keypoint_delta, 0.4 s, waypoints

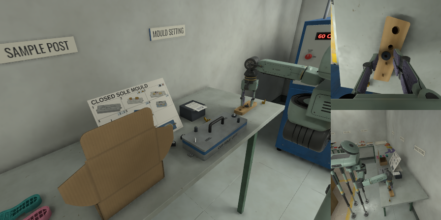R 473 483 993, 0 100 0, -81 0 59, 39. Base. Camera 531, -4 44 90, 100 9 0

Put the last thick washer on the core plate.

R500507500479501516521501486 B500500500
